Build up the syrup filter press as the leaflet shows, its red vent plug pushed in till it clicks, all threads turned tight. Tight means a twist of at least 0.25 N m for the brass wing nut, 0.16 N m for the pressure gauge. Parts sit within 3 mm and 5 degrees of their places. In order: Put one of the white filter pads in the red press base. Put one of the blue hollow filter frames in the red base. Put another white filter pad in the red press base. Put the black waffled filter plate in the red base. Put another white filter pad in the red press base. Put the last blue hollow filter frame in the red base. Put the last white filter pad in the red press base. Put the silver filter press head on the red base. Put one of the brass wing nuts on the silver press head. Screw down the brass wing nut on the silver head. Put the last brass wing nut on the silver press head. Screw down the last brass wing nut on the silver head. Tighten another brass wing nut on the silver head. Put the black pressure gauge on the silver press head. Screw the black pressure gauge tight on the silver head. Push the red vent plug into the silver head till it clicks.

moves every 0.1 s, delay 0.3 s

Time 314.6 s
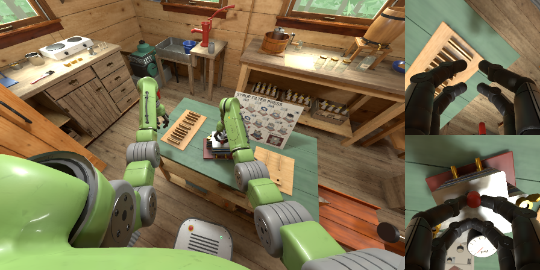C553 R529667368500600500404500527012t519488645i518516645m482503646r482494645e540616292 L438652383500600500403500478014t518515646i518485646m482485647r482515647e447608309

R502501500i500460476
R502500500
R502500499
R502501498
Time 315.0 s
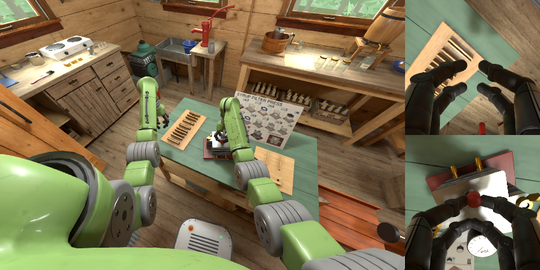C553 R529667369499600500404500527011t519489645i518516645m482503645r482494645e540616293 L438652383500600500403500478014t518515646i518485646m482485647r482515647e447608309

R501502498
R501503499
R502503499
R503502500
